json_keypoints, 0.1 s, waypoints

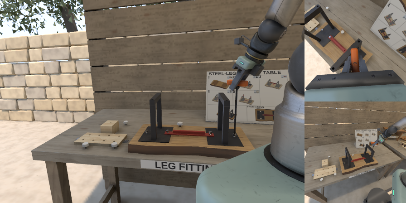R 407 -241 236, 52 6 -85, 12 -99 0, 19. Camera -85 379 355, 86 -45 -22, -47 -88 -4
{"arm": {"points": [345.3, -248.1, 338.7, 405.0, -221.4, 236.3, 409.7, -260.5, 236.3]}}

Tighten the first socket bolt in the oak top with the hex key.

{"arm": {"points": [345.5, -242.7, 338.3, 406.8, -231.0, 235.3, 407.3, -251.4, 235.4]}}
